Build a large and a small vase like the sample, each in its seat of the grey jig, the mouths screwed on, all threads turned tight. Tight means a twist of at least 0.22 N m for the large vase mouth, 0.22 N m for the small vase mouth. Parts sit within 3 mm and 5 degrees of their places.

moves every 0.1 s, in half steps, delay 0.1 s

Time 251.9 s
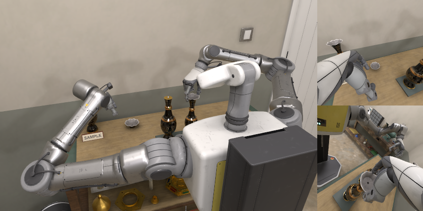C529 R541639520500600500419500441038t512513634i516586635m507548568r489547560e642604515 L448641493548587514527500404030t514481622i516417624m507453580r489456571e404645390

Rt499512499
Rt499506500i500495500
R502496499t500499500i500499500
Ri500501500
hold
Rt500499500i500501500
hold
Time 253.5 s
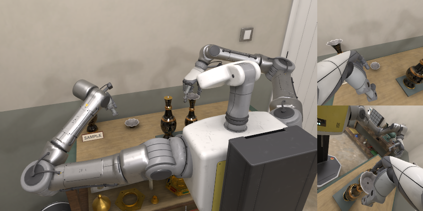C529 R541639520500600500419500441055t511502634i516600635m507547580r489543571e642604515 L448641493548587514527500404036t514484626i517411629m506453588r489456571e404645390

Lt496522505i506484504m501439539
Li506494501m502456519
Lt499506499i504496500m501472503
Lm500489499
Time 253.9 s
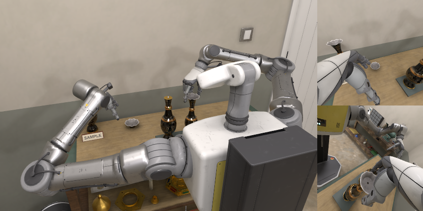C529 R541639520500600500419500441055t511503634i516599635m507547580r489543571e642604515 L448641493548587514527500404099t509508634i524391636m507396636r489456571e404645390

hold
L509500504499504498500t501496500i500504500m500504499
L523504514499510496500t501494501i500507500m500510500
L538512531496516493500t501494500i500507499m500505500
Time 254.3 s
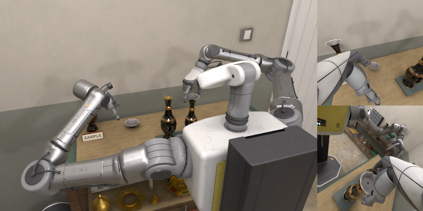C529 R541639519500600500419500441055t511503634i516599635m507547580r489543571e642604515 L449641494549586512525499403099t509507634i525393637m506391635r489456571e404645391

L552516544495524489500t501495500m500504500
L562518551494528485500t501496500i500499499m500503500
L567520554494530485500i500501500m500502500
R503498497 L568520558494532485500i500501500m500502500
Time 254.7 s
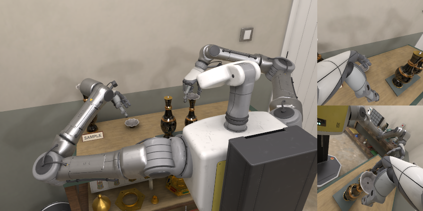C529 R541639520500600500419500441055t511503634i516599635m507547580r489543571e642604515 L461645503558582498506493400088t510501634i525397635m506397635r489456571e406648405

L566520561495532483500i500501500
L566520561495532483500
L568520560493532483500
L568520560494532485500
